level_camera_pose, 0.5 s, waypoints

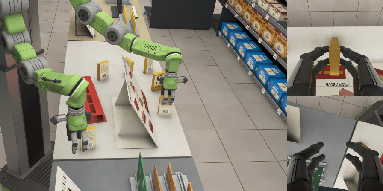R -171 883 974, 0 100 0, -38 0 93, 55, tips 19 -36 147, 18 35 146, -18 36 147, -18 -35 147. L 211 974 1445, 1 100 0, 10 0 -100, 19, tips 19 16 148, 18 -19 147, -18 -19 147, -18 17 147. Base. Camera 1864, 5 55 83, 100 -9 0
R457721493500600500462500593055t500500500i500500500m500500500r500500500 L553744611501600500510500400019t500500500i500500500m500500500r500500500 B500500500

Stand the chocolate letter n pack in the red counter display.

Ri500501501 L553741611501600500510500400001t500479490i500528487m500527488r500475488
